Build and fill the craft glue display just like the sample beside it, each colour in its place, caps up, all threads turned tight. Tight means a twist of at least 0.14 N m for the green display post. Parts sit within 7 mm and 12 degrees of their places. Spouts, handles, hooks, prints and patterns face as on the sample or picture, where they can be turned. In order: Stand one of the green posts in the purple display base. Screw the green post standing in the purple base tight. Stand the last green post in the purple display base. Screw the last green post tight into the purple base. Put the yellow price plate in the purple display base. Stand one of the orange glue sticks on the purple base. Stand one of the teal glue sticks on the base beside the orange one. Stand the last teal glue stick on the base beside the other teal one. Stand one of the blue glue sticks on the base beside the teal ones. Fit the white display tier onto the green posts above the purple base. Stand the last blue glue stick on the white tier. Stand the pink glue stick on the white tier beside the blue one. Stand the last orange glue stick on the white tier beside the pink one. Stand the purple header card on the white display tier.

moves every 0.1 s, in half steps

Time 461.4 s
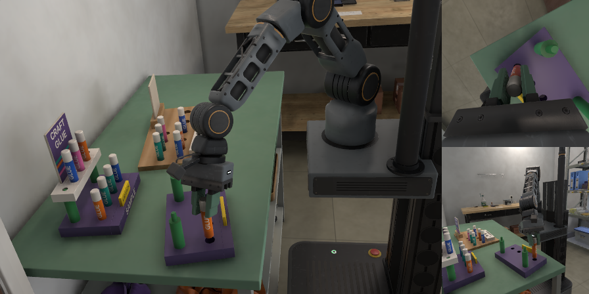C529 R477646434483592464409500542020e541558501

hold
R500502500
R500506500
R500510500500502500500
R500510500
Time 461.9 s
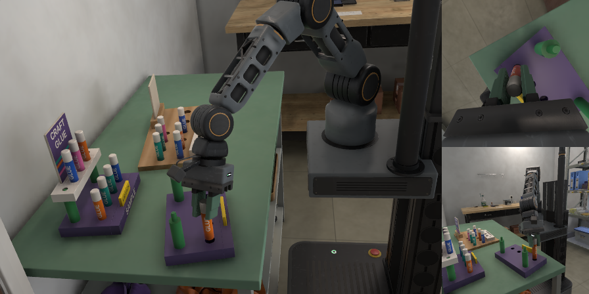C529 R477648434483592464410500543020e540558500

R500510500500502500500
R500510500
R500510500
R502510500
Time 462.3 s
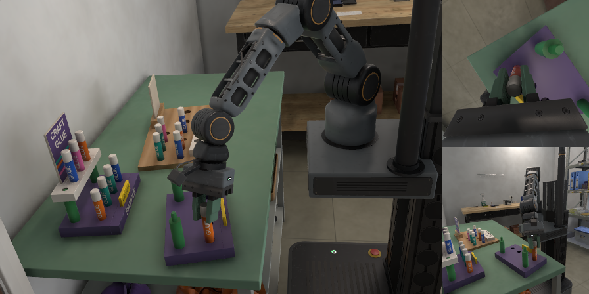C529 R477650434483592464410500544020e540559499

R500510500
R500510500
R500510500
R500510500
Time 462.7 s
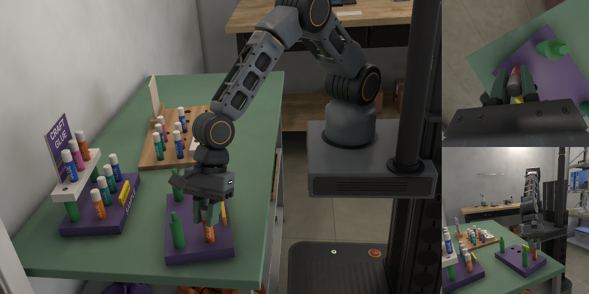C529 R477652434483592464410500544020e539560499

R500510500
R500510500
R500510500
R500506500
hold
